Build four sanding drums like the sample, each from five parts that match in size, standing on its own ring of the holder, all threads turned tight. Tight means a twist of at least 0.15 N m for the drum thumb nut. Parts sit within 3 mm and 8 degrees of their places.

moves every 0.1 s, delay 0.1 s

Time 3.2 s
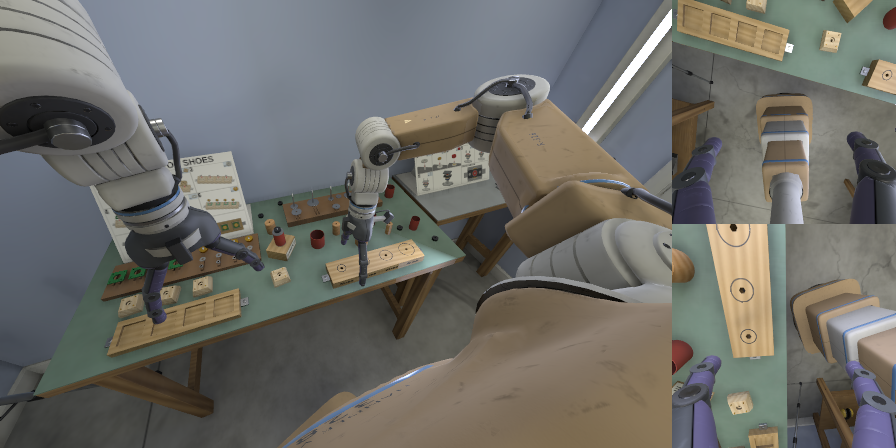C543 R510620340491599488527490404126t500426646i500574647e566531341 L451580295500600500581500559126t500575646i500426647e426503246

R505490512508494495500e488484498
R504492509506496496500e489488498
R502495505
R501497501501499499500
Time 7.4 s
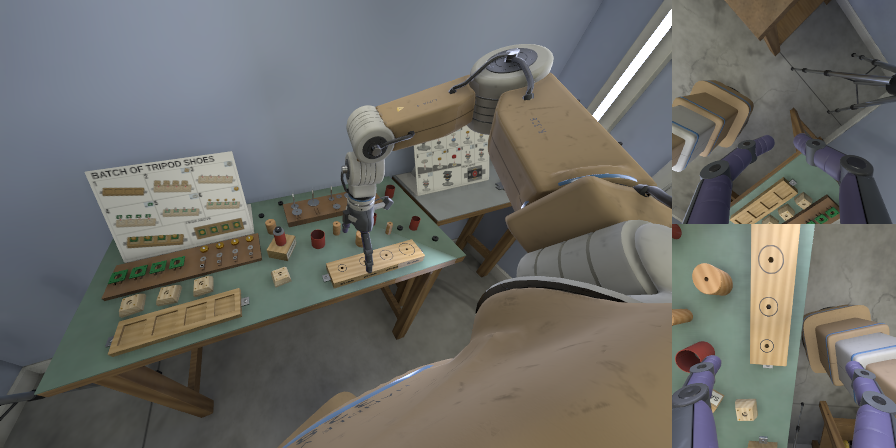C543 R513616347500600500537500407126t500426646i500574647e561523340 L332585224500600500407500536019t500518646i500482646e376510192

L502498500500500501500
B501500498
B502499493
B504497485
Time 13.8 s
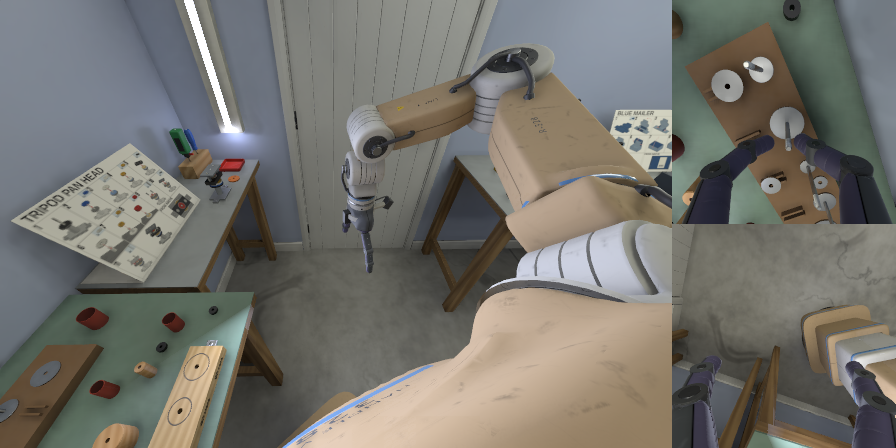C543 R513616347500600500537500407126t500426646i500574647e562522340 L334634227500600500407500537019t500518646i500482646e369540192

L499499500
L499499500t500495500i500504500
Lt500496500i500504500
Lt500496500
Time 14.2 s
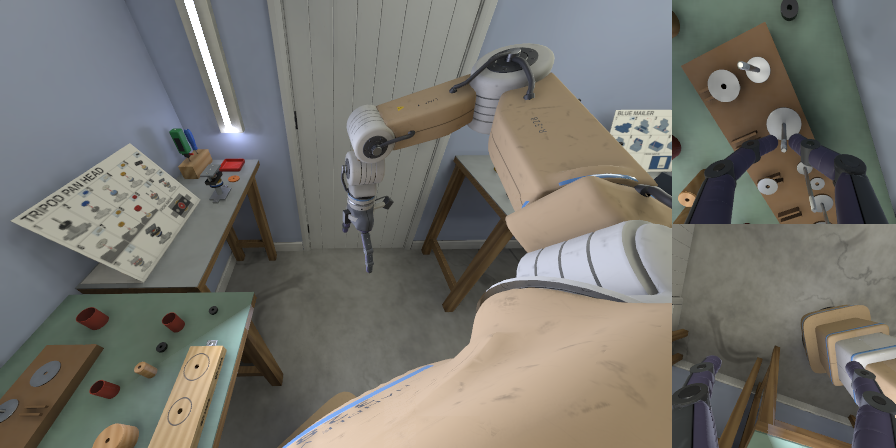C543 R513616347500600500537500407126t500426646i500574647e562522340 L333635227500600500407500536008t500512646i500487646e369540193

Lt500495500i500504500
L502497499i500504500
L502489499t500499500i500501500
L501480499t500497498i500506497
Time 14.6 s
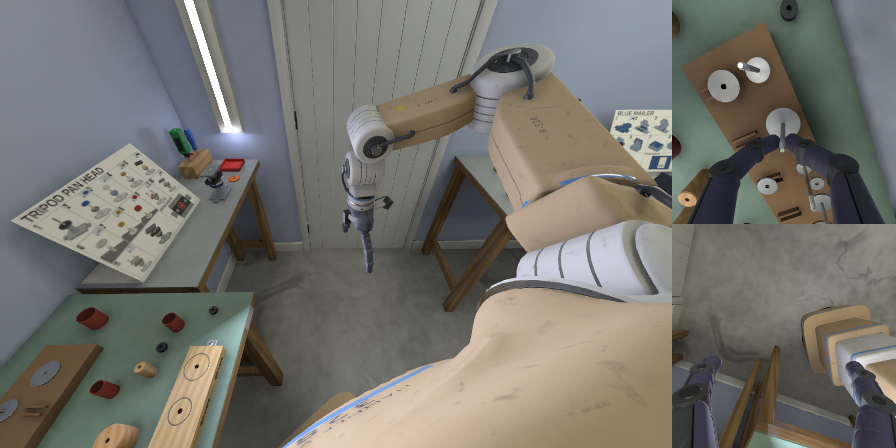C543 R513616347500600500537500407126t500426646i500574647e562522340 L333634227500600500407500537003t500509646i500489647e369540193

L502475500500501500500t500494497i500511495
L503473501t500492496i500513494
L505473502i500511495
L509473504t500491496i500512495
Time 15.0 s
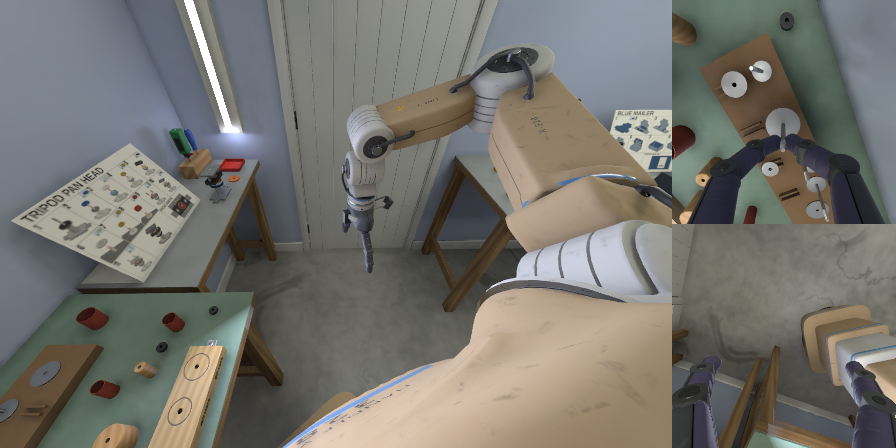C543 R513616347500600500537500407126t500426646i500574647e562522340 L333624227499600500407499537001t500508646i500491646e369535191

L515476507
L521480512
L532487520
L542494526e502491510
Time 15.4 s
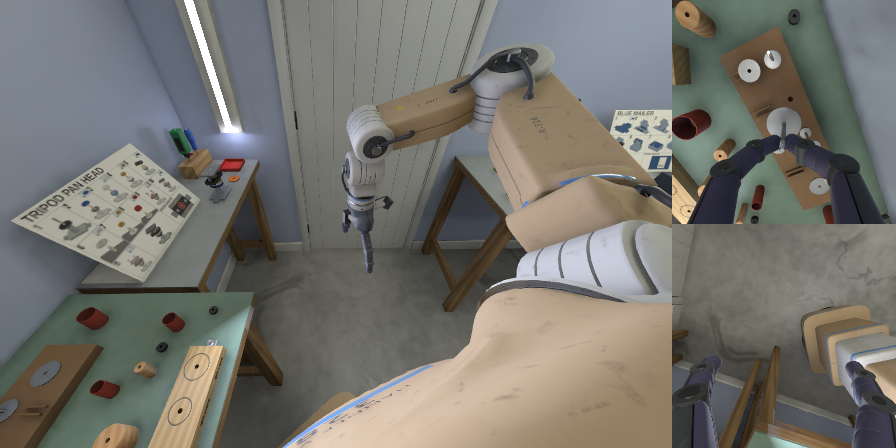C543 R513616347500600500537500407126t500426646i500574647e562522340 L340615232499600500407499537001t500508646i500491646e370530189

L547498529e502492515
L549500531e502497520
L550502532e504496527
L550502532e507491532
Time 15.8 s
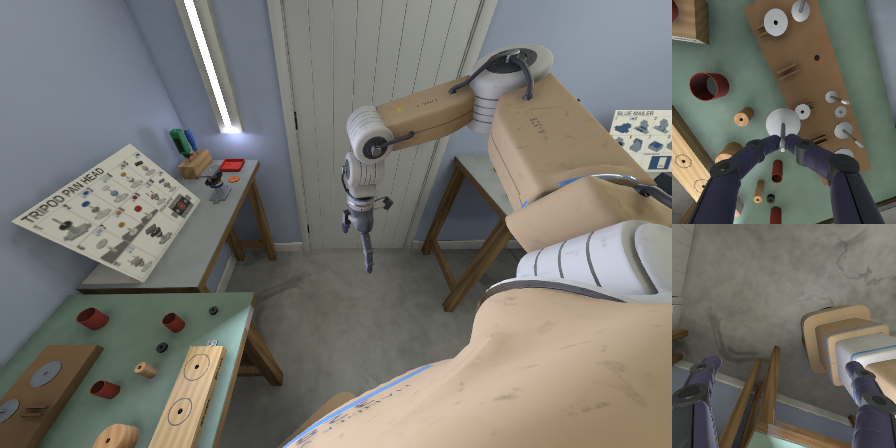C543 R513616347500600500537500407126t500426646i500574647e561523340 L357615243499600500407499537001t500508646i500491646e370528194

L549501531e508495534
L549501531e510499537
L549501531e512500538
L549501531e515501539
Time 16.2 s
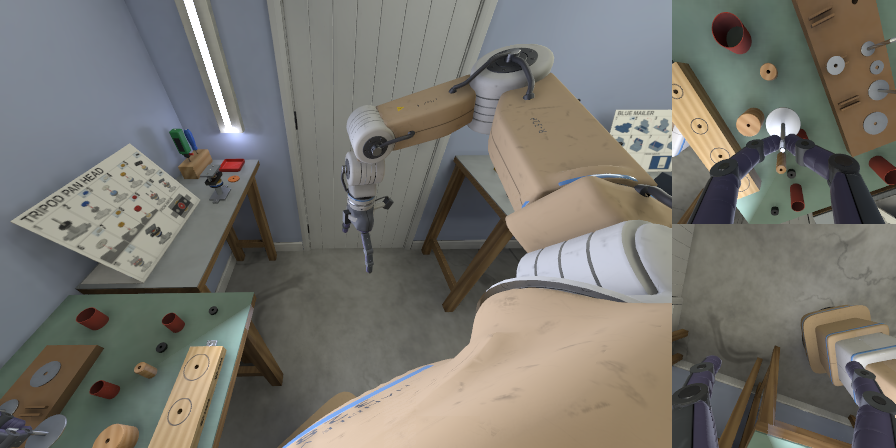C543 R513616347500600500537500407126t500426646i500574647e561523340 L381616259499600499407499537001t500508646i500491646e374525208

L549502531e518503540
L549502531e522504541
L548501531e527501541
L547501530501499500500e532496539
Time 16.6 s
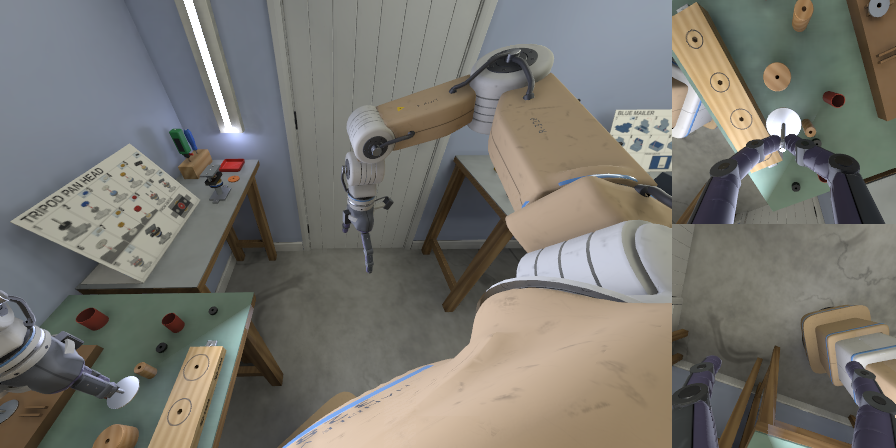C543 R513616347500600500537500407126t500426646i500574647e561523340 L403617273499600499407500537001t500508646i500491646e382526226

L542504526e531500534
L534507521e527507528
L523512514e518511519
L511514506
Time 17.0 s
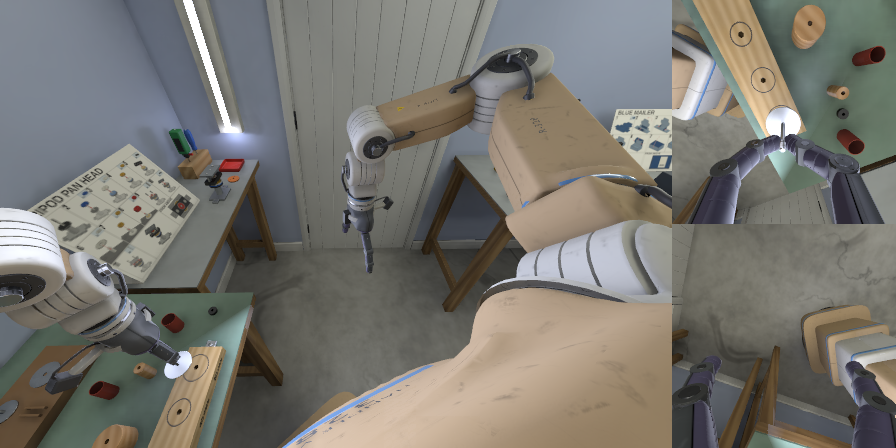C543 R513616347500600500537500407126t500426646i500574647e561523340 L420620284499600500407499536001t500508646i500490646e395526241

L502508500
L500502498
hold
hold
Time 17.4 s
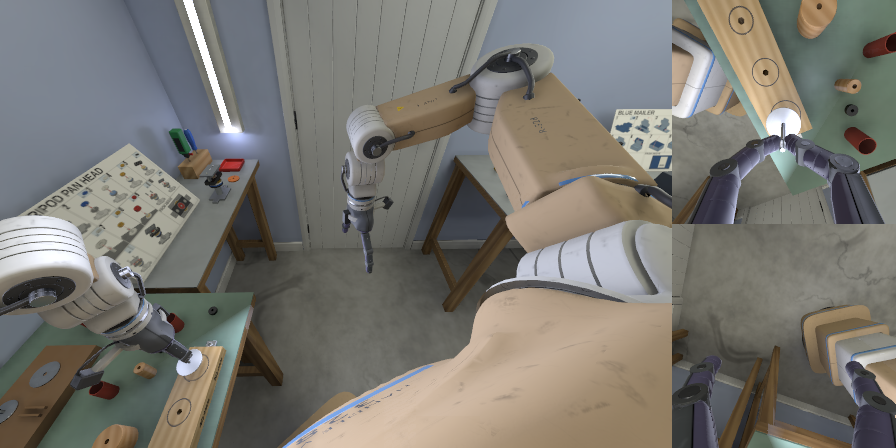C543 R513616347500600500537500407126t500426646i500574647e561522340 L421624285499600500407499536001t500508646i500490646e397529243

hold
hold
L498498498
L498499497
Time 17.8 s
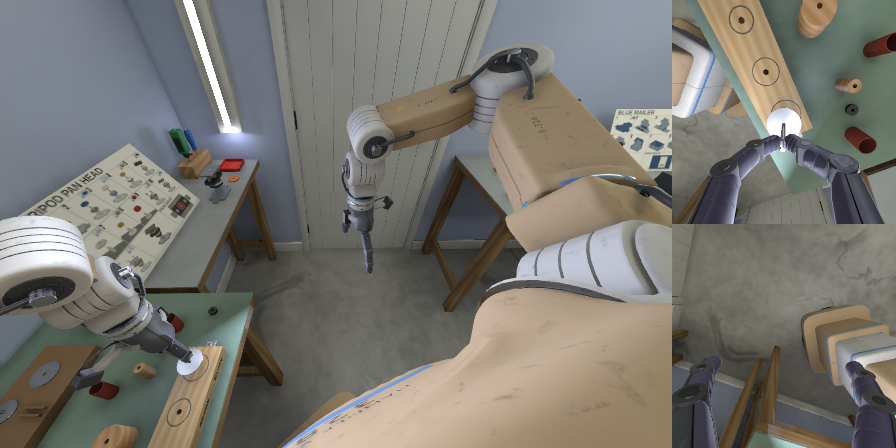C543 R513616347500600500537500407126t500426646i500574647e561523340 L421624285499600500407499536001t500508646i500490646e397529243

hold
hold
hold
L499499498500497499500
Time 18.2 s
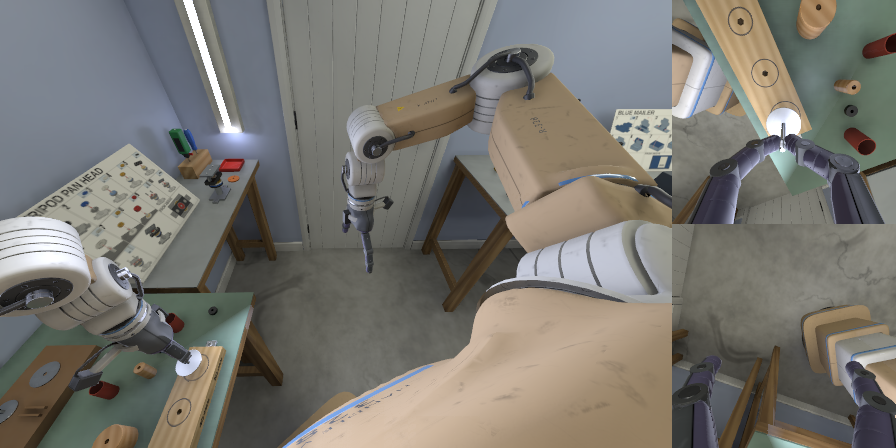C543 R513616347500600500537500407126t500426646i500574647e561523340 L421624285499600500407499536001t500508646i500490646e397529243

L499500499500494499500
L498501499499491499500
L498502499499489499500
L498504499500489499500
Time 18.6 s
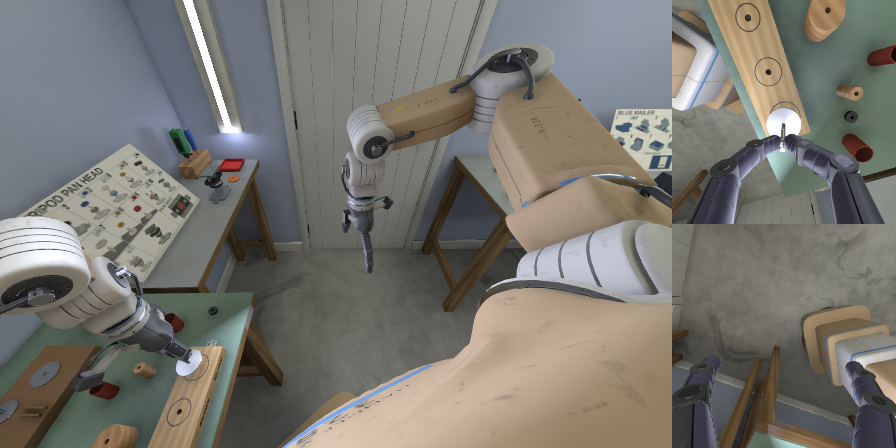C543 R513616347500600500537500407126t500426646i500574647e561523340 L420625285501600499404501526001t500508646i500490646e396530243

L498506499500492499500
L499506499
L500505498500500500500
L501503498500508500500
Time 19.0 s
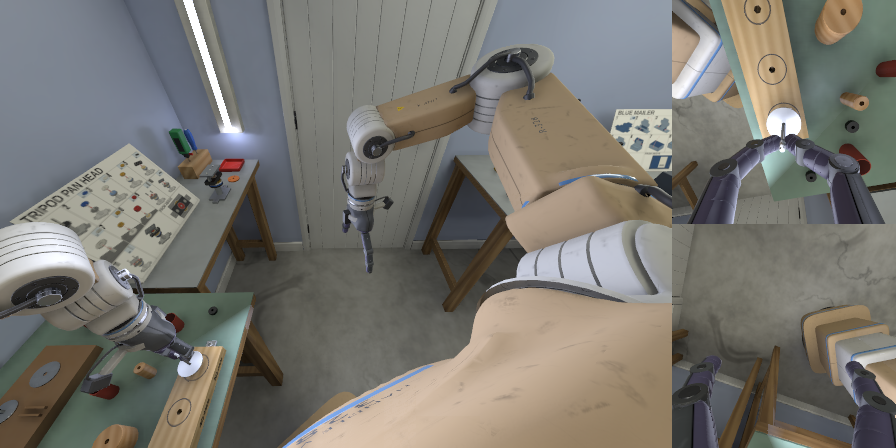C543 R513616347500600500537500407126t500426646i500574647e561523340 L420627285502600499402502517001t500508646i500490646e396533243

L500501498500515500500
L500500499500518500500
L500500499500518500500
L500499498501518500500
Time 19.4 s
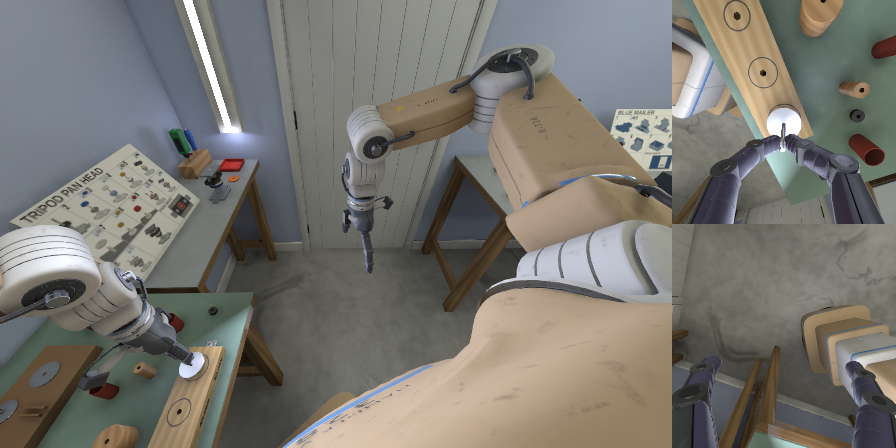C543 R513616347500600500537500407126t500426646i500574647e561523340 L420629285502600498406502535001t500508646i500490646e397533244

L500499498501516500500
L500502499
L500505499500500500500
L500507498500496500500
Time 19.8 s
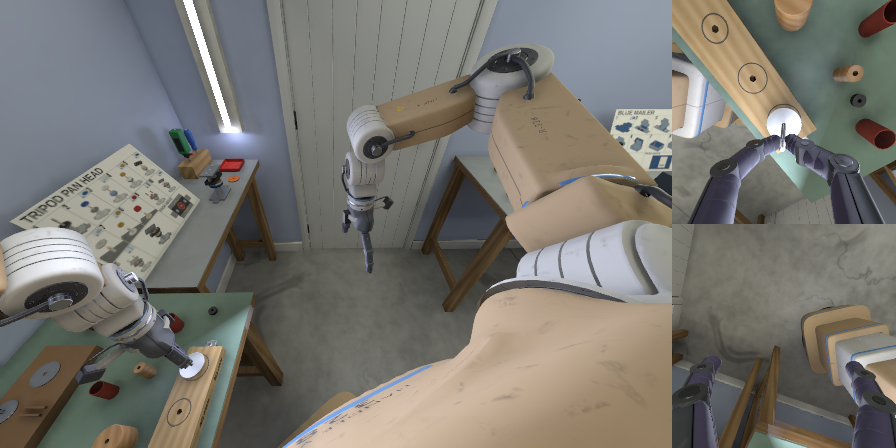C543 R513616347500600500537500407126t500426646i500574647e561522340 L420629285501600498416502554001t500508646i500490646e397533244

L500507498500495500500
L500506498500495500500
L500505498500496500500
hold
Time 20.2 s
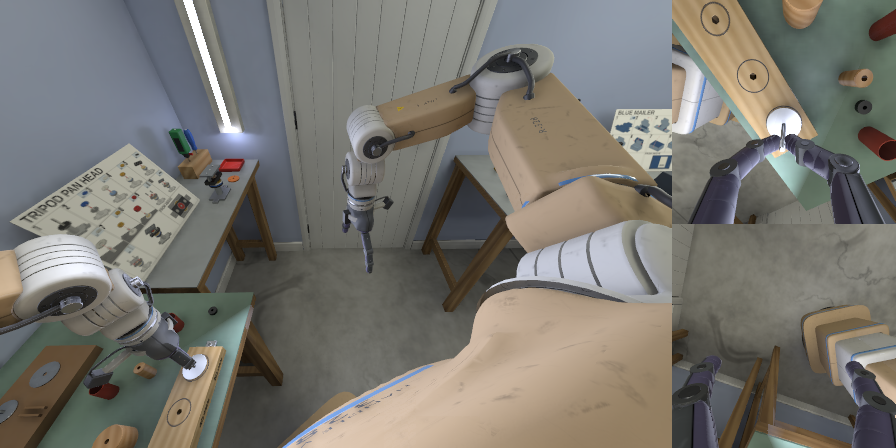C543 R513616347500600500537500407126t500426646i500574647e561523340 L420633285502600498412502548001t500508646i500490646e398535245

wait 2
Lt500496498i500506497
L500499498500499500500t500499500i500501500
L500498498t500502500i500498500
L500496498500501500500t500504500i500496500
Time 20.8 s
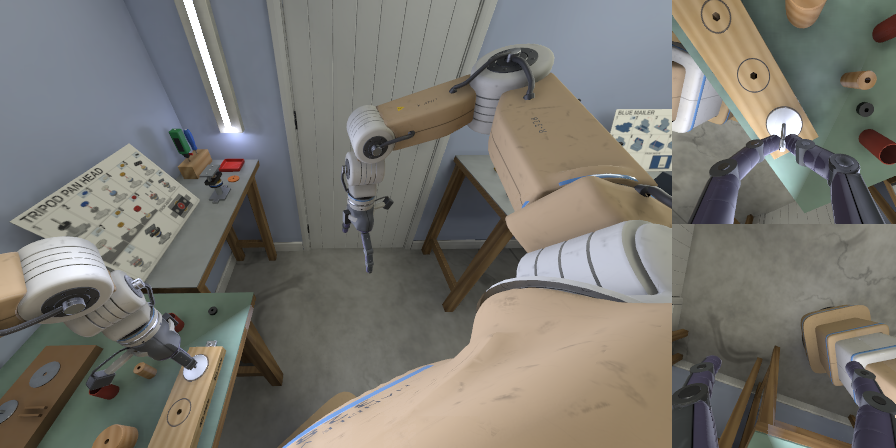C543 R513616347500600500537500407126t500426646i500574647e561522340 L420634285502600498411502546002t500508646i500490646e398536245

L499488498t500510500i500492500
L499478498t500509500i500492500e500484498
L496467498500502500500i500495500e499475495
L489460496500506500500t500502500
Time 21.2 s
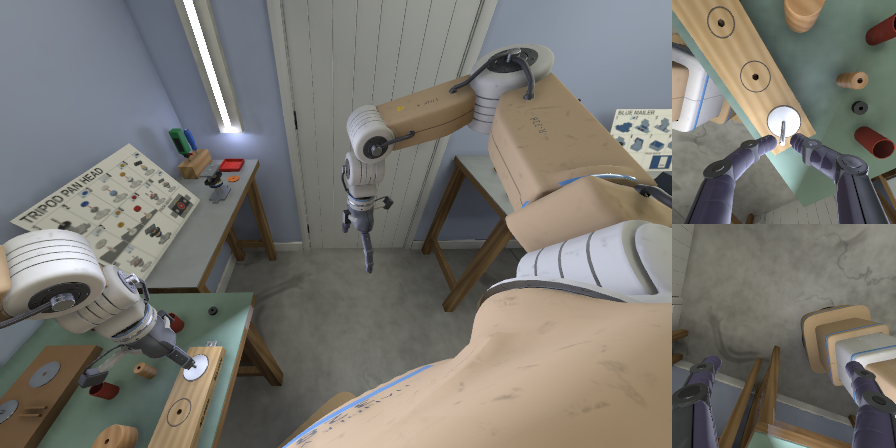C543 R513616347500600500537500407126t500426646i500574647e561523340 L420629285502600498412502547016t500517646i500484646e397533244

L473466492498514501500
L458478489496523503500
L448491487496528503500
L445501486497530504500
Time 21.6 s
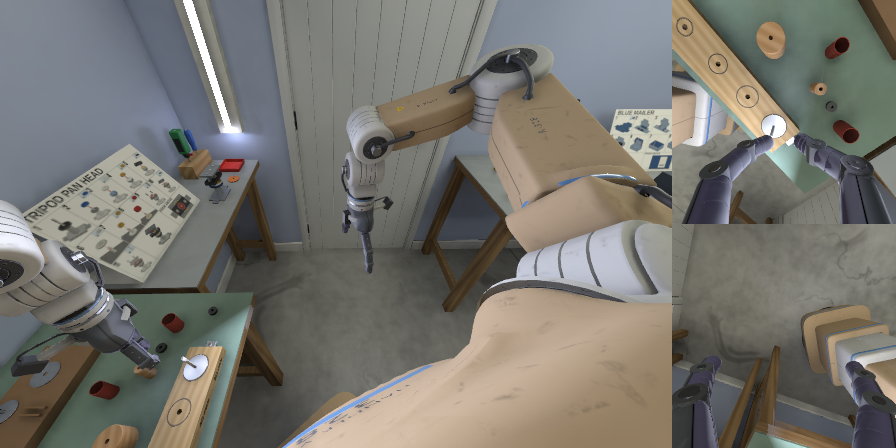C543 R513616347500600500537500407126t500426646i500574647e561523340 L411616283500600496420502560020t500519646i500482646e394522239

L445506486498530505500
L444506485498531505500e487507489
L444505486498531505500e483514486
L445506485499530506500e482515484
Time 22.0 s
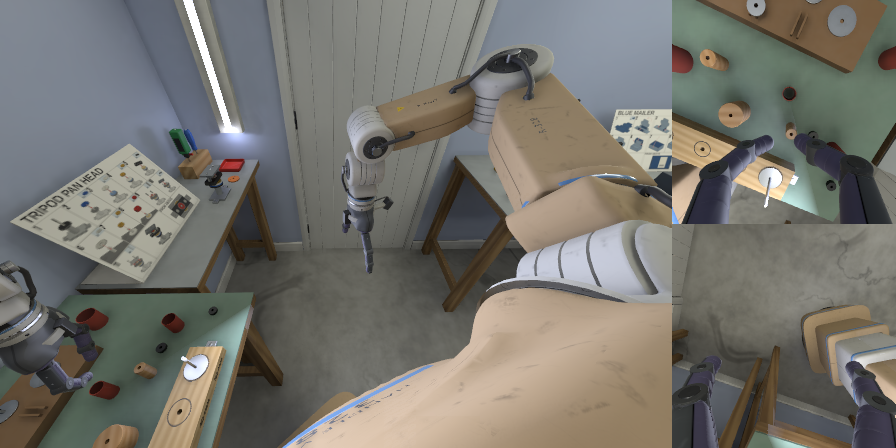C543 R513616347500600500537500407126t500426646i500574647e561523340 L384617277490599494459502591020t500519646i500482646e389521233

L446506485500530506500e482514482
L446506485500530506500e481515477
L446506485501530506500e482517477
L446506485502530505500e483516474
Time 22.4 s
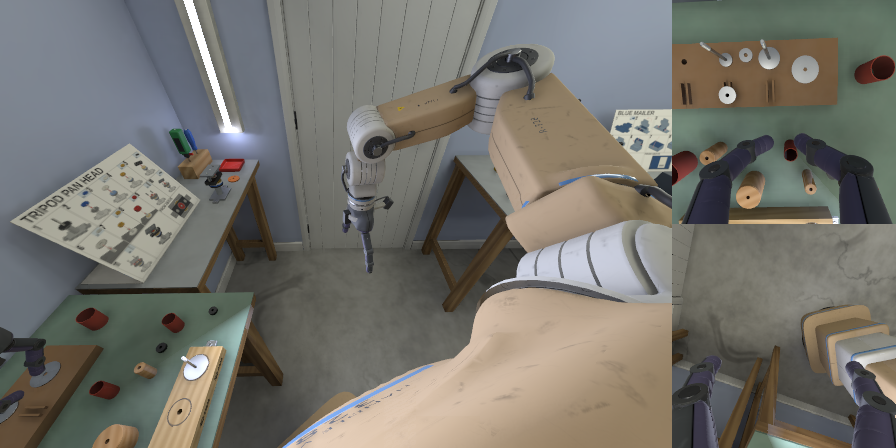C543 R513616347500600500537500407126t500426646i500574647e561523340 L360620272481598500504501600020t500519646i500482646e381527224

L451505487502527505500e487514478
L458504488502524504500e491513484
L469503491502518503500e494512489
L479502494502512503500
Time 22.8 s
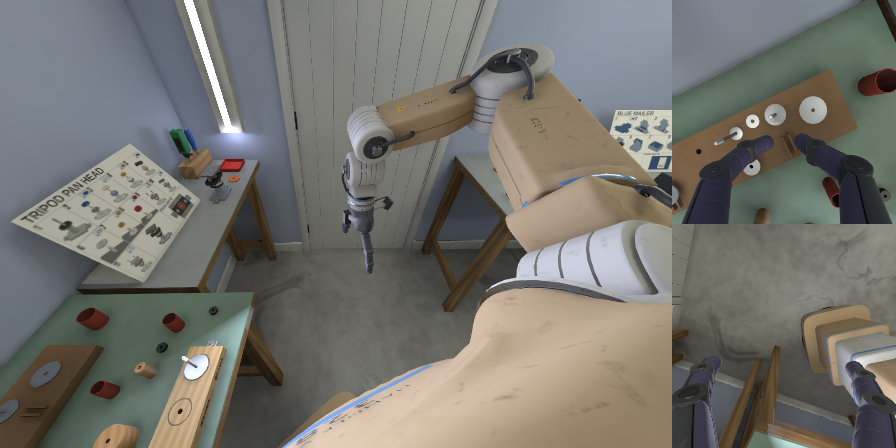C543 R513616347500600500537500407126t500426646i500574647e562523340 L338623267478597510543501590020t500519646i500482646e375533214

L491499497501506502500
hold
hold
hold
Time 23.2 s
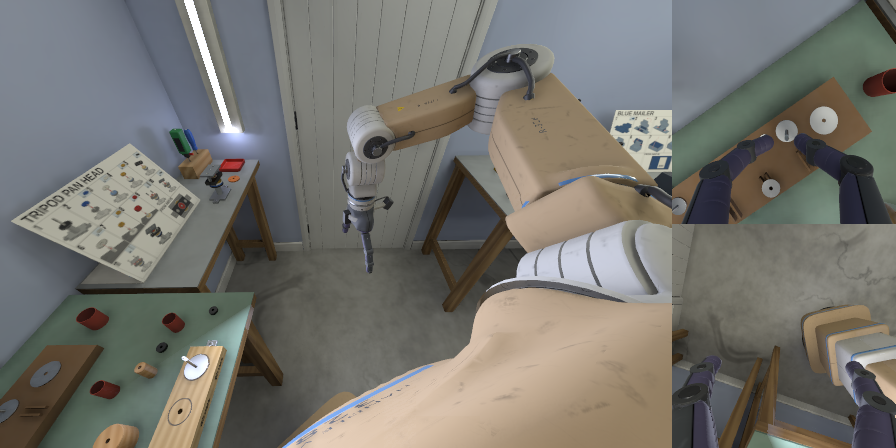C543 R513616347500600500537500407126t500426646i500574647e562523340 L332624266477596514553500585020t500519646i500482646e373535212

hold
L501499499
L502504499
L504512500501499500500
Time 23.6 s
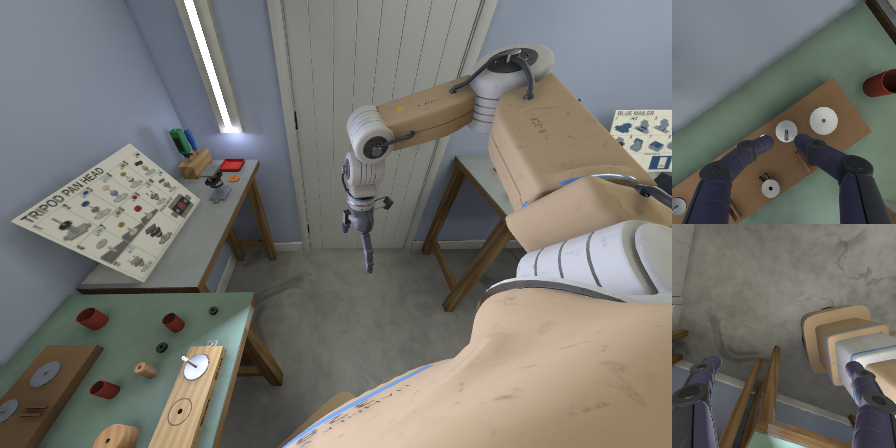C543 R513616347500600500537500407126t500426646i500574647e562523340 L332624266477596514553500585020t500519646i500482646e373535212

L504518500
L503520499
L502518499
L502513499
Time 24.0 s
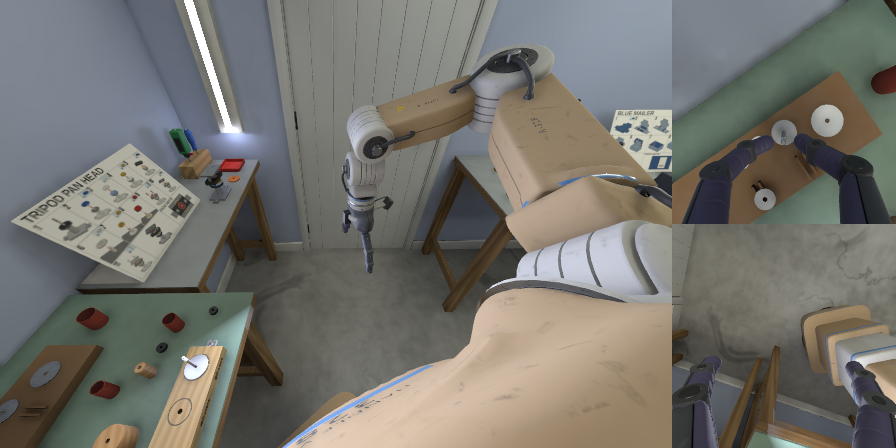C543 R513616347500600500537500407126t500426646i500574647e562523340 L333633266477596515552500585020t500519646i500482646e373539212

L502507499
hold
L501499498
hold
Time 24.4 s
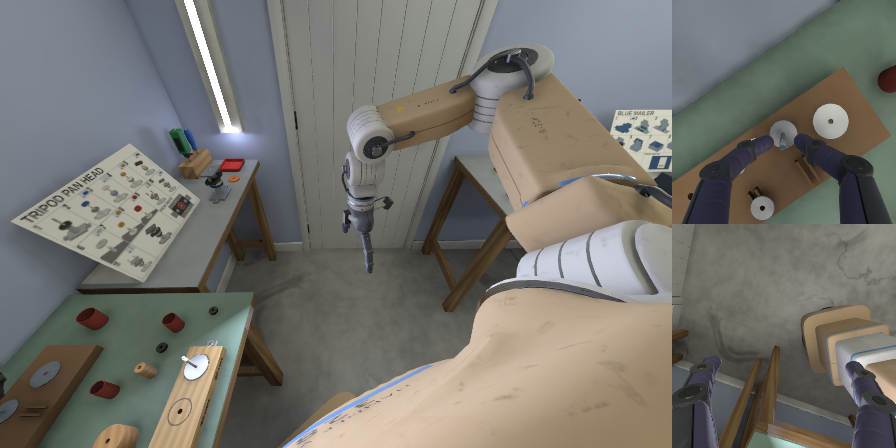C543 R513616347500600500537500407126t500426646i500574647e562523340 L333636266477596515552500585020t500519646i500482646e374542213

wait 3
L502498500
hold
L502498499
hold
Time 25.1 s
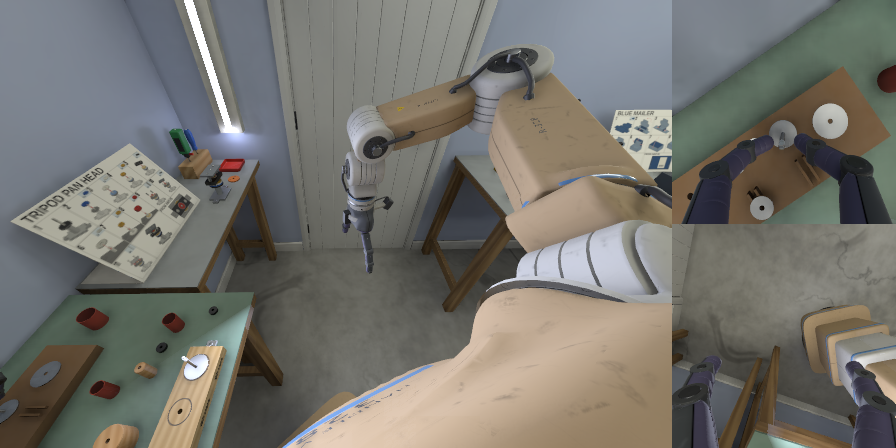C543 R513616347500600500537500407126t500426646i500574647e562523340 L333636266477596515552500585020t500519646i500482646e374542213

hold
Lt500495500i500504500
hold
L500498498t500495500
Lt500495500i500504500
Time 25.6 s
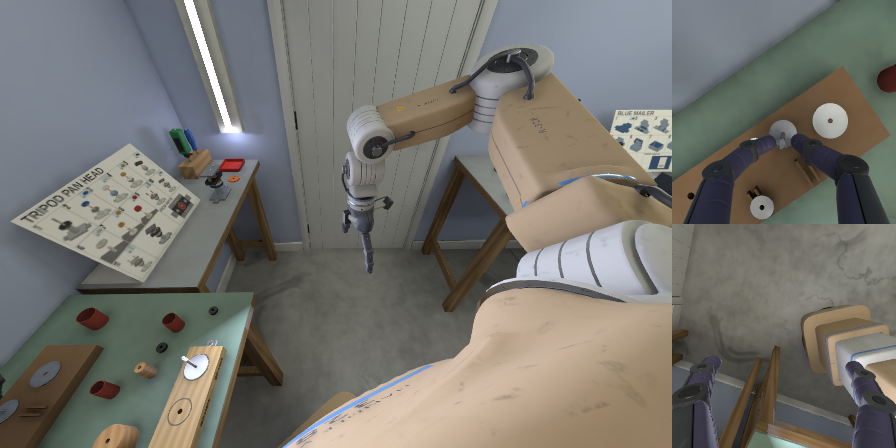C543 R513616347500600500537500407126t500426646i500574647e562523340 L333636266477596515552500585013t500515646i500484646e374542213

Lt500495500i500504500
Lt500495500i500504500
Lt500495500i500504500
L501497499t500495500i500504500
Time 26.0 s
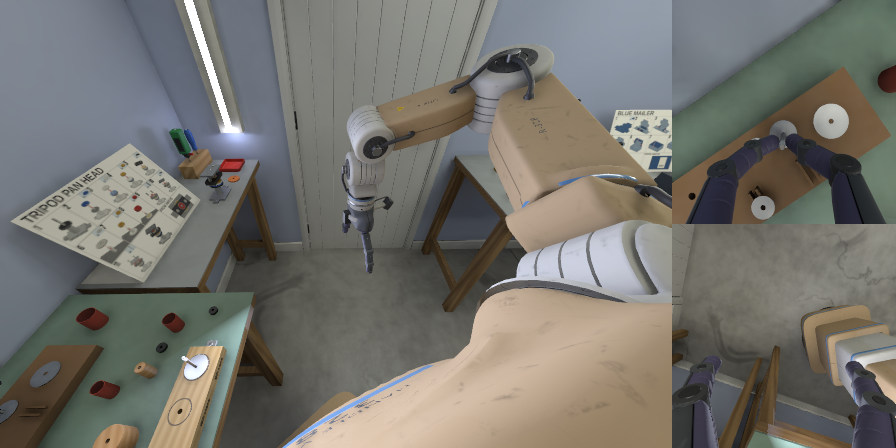C543 R513616347500600500537500407126t500426646i500574647e562523340 L333636266477596515552500585005t500510646i500488646e374542213

L501490498t500498499i500502499
L501481498t500496498i500507497
L502475499t500493496i500513494
L504474499t500492496i500513494
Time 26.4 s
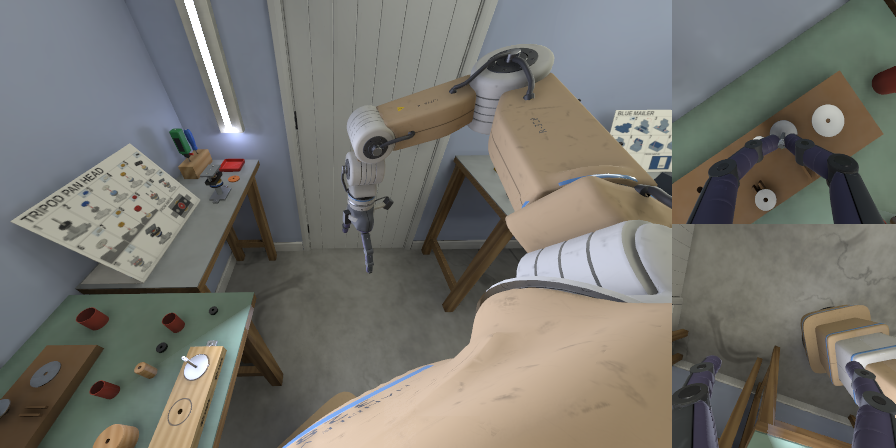C543 R513616347500600500537500407126t500426646i500574647e562523340 L333630266476596515552500585002t500508646i500489646e373539212

L510474499t500491496i500513495
L518478499
L532485499
L545492500
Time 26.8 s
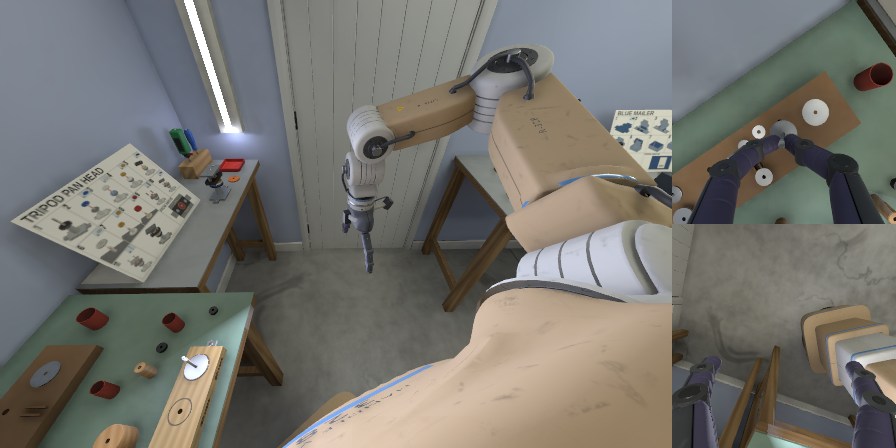C543 R513616347500600500537500407126t500426646i500574647e562523340 L337622266476596515552500585001t500507646i500490646e373533208

L552496500
L557499499
L559499499
L559499500
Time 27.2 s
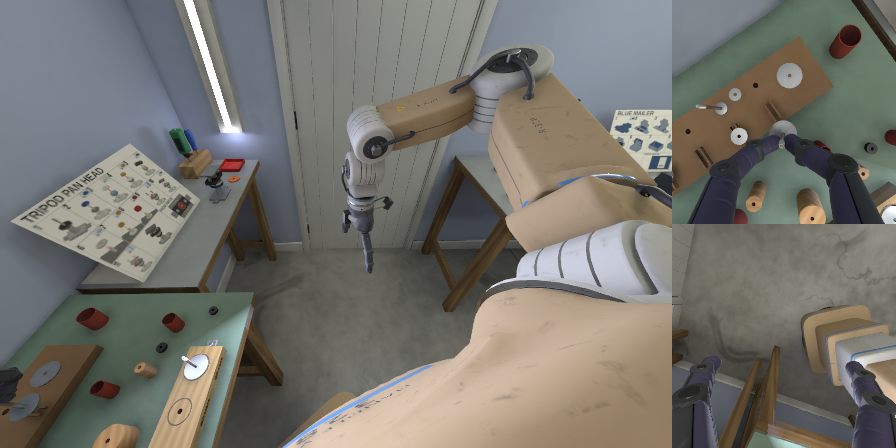C543 R513616347500600500537500407126t500426646i500574647e561523340 L361620266476596515552500585001t500507646i500490646e372530206

L559499500
L559499500e512495529
L560499500e519486536
L559499499e524485539
